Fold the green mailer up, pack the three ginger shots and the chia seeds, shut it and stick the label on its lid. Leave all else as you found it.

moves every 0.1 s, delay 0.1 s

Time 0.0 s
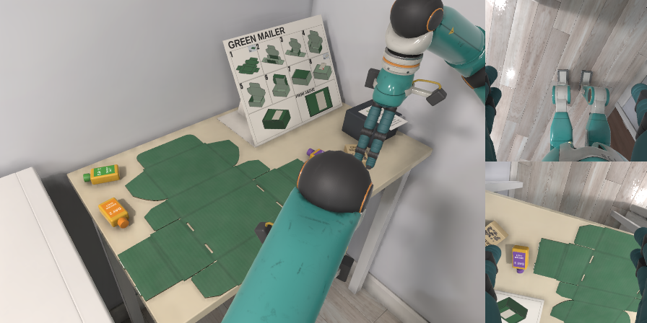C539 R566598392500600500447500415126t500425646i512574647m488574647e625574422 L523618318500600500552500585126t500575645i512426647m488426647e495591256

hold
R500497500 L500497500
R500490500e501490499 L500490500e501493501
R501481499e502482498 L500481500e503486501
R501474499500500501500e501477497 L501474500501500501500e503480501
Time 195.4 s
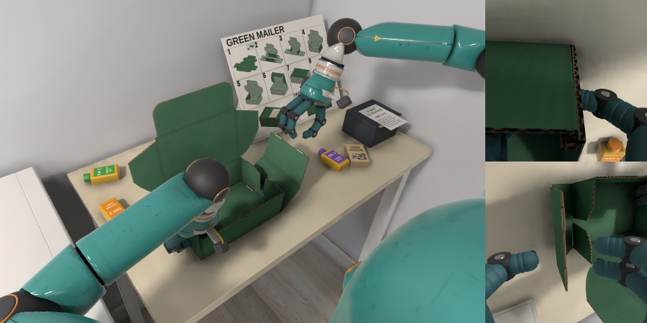C539 R534618419462587468432450446048t500467629i512532630m488532631e625566416 L474648367479595522422497438003t500511629i512490630m488490630e438601299

R521529507488499511500
R510531503492499508500
R499531498496500505500
R489518491
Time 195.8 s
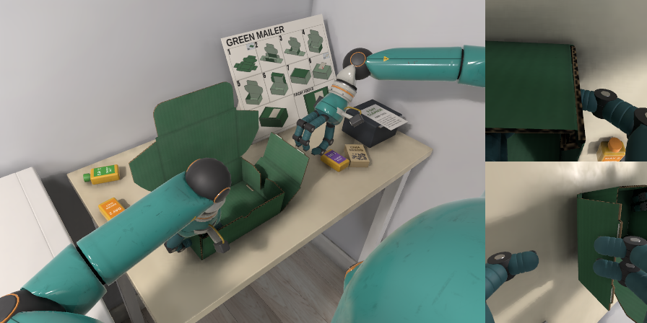C539 R540630421452575455440435453048t500467629i512532630m488532631e633572414 L475648367479595522422497438003t500511629i512490630m488490630e438601299

R483504486
R481494485501500499500e488496505
R480492485
R480491485501500499500
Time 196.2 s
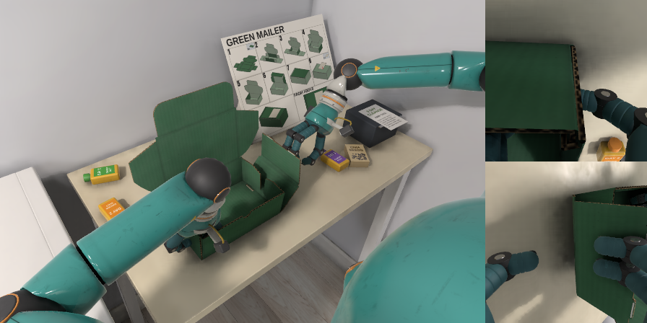C539 R533632415452575455441434454048t500467629i512532630m488532631e630574415 L474648367479595522422497438003t500511629i512490630m488490630e438601299

R481493485501500498500
R480494485503500497500
R479496485504500495500
R480499485505500493500
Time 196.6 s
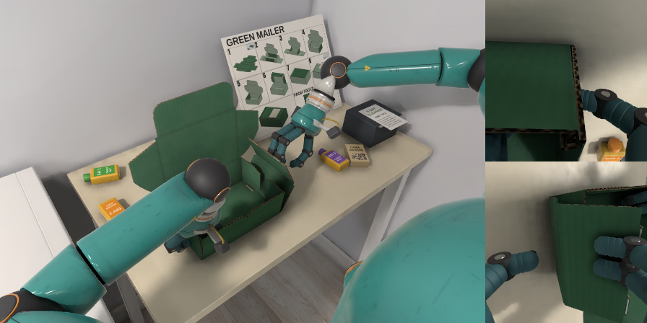C539 R524629408454578458438438452048t500467629i512532630m488532630e624573417 L474648367479595522422497438003t500511629i512490630m488490630e439601299

R481503486506500491500
R483507487508499489500
R485511488510499487500
R486514489511500486500
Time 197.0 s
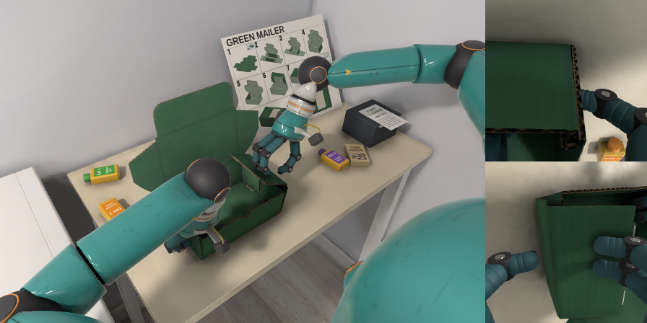C539 R517631402467588466431453445048t500467629i512532630m488532630e612572420 L474648367479595522422497438003t500511629i512490630m488490630e439601299

R488515490511500486500
R491514493512501488500m500500501
R494513495513501491500
R497513497514501492500
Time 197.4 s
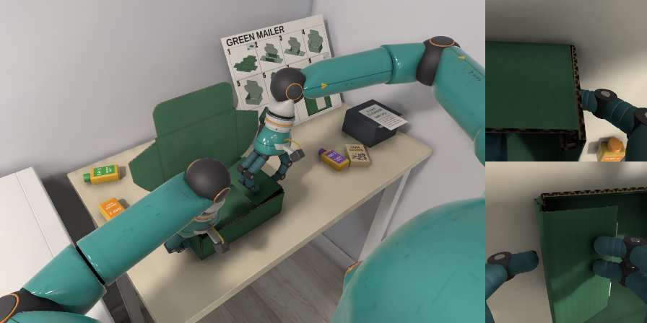C539 R513637399484597483424477440048t500467629i512532630m488532630e596571420 L474648367479595522422497438003t500511629i512490630m488490630e439601299

R498513498513501494500
R499508499508501497500
hold
R500501501501500499500
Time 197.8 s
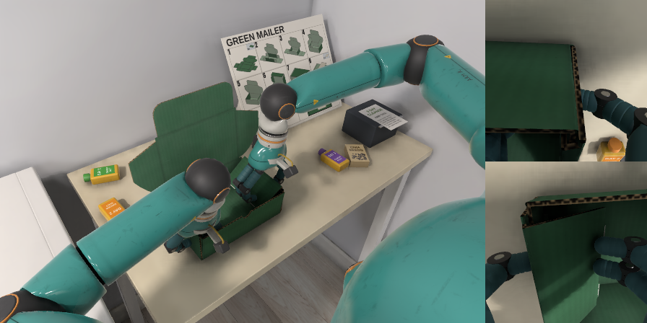C539 R512641398490599498422491439048t500467629i512532630m488532631e588570420 L474648367479595522422497438003t500511629i512490630m488490630e439601299

hold
R500500500
R500500500500500501500t500500501m500496499
R501504500502500502500
